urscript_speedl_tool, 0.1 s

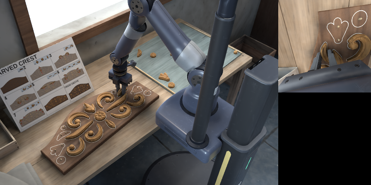R -88 1096 1122, 0 100 1, 84 1 -54, 23. Base. Camera 1136, 0 70 71, 100 0 0

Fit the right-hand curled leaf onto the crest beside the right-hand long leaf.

speedl(in_tool([0.001, -0.001, 0.008, 0.00, 0.00, 0.00]), a=5)
rq_move(166)
set_base([0.000, 0.000, 0.00])
